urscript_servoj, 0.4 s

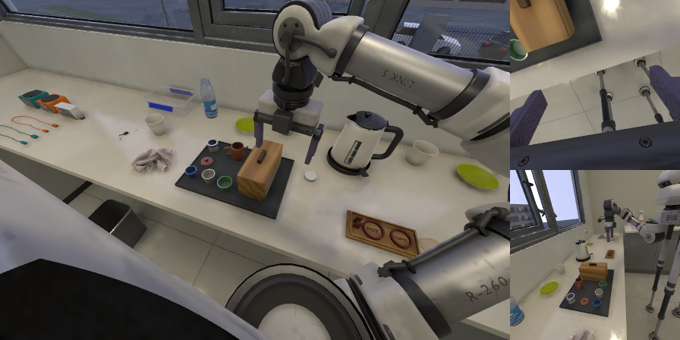R joints 49 113 -60 122 -54 101 -97, 547 118 313, 0 0 -100, 0 -100 0, 110. Torso joints 561. Base. Camera 239 35 599, 59 30 -75, 45 -89 0
servoj([0.8560, 1.9714, -1.0403, 2.1305, -0.9413, 1.7593, -1.6945])
rq_move(0)
set_torso([0.561])
set_base([0.000, 0.000, 0.0000])

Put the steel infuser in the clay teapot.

servoj([0.6168, 1.9566, -1.2066, 2.0219, -1.0635, 1.7031, -1.6030])
rq_move(83)
